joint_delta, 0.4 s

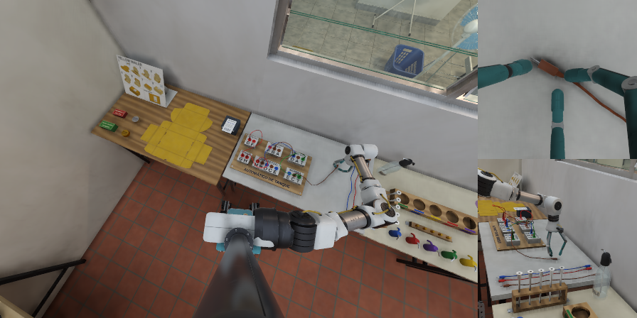R joints 30 73 -45 77 76 -71 -143, 458 -678 40, 3 -2 -100, -80 60 -4, 34, tips 0 -40 200, 14 8 199, -13 8 199. Torso joints 462. Base. Camera 33 -9 1159, 36 3 -93, 8 -100 -1

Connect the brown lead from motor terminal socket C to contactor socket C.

R496475493469484517502499t500500500i501500500m500500500
